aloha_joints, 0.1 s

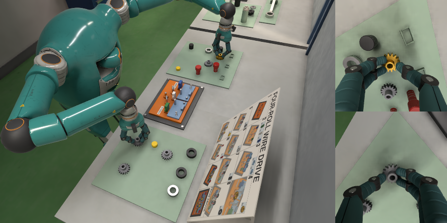R joints 91 85 -69 126 93 -82 17, 407 -260 27, 0 0 -100, 71 71 0, 19, tips 0 -18 146, 12 17 147, -12 17 146. L joints 95 76 -73 79 -84 86 -5, 564 386 28, -1 0 -100, 88 -48 -1, 17, tips 0 18 145, 12 -16 147, -12 -16 147. Torso joints 424. Base. Camera 768 -661 786, -31 57 -76, 91 41 -6
[1.651, 1.332, -1.279, 1.376, -1.458, 1.493, -0.085, 0.13, 0.000, 0.018, 0.145, 0.012, -0.016, 0.147, -0.012, -0.016, 0.147, 1.586, 1.485, -1.197, 2.196, 1.632, -1.439, 0.304, 0.15, 0.000, -0.018, 0.146, 0.012, 0.017, 0.147, -0.012, 0.017, 0.146, 0.424, 0.000, 0.000, 0.000]

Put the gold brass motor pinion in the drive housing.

[1.644, 1.329, -1.280, 1.374, -1.461, 1.483, -0.087, 0.13, 0.000, 0.017, 0.145, 0.012, -0.016, 0.147, -0.012, -0.016, 0.147, 1.587, 1.483, -1.197, 2.195, 1.631, -1.440, 0.304, 0.15, 0.000, -0.019, 0.145, 0.012, 0.018, 0.147, -0.012, 0.017, 0.146, 0.424, 0.000, 0.000, 0.000]
